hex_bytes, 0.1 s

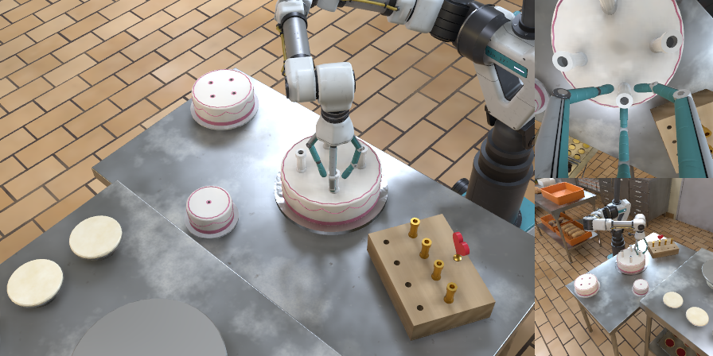R 87 1163 1038, 0 100 0, 79 0 -61, 41, tips 0 -27 199, 24 14 199, -23 13 199. Base. Camera 1292, -4 74 67, 100 6 0

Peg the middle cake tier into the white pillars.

8027F3769800800800C3D800800800800800800800800800800800800
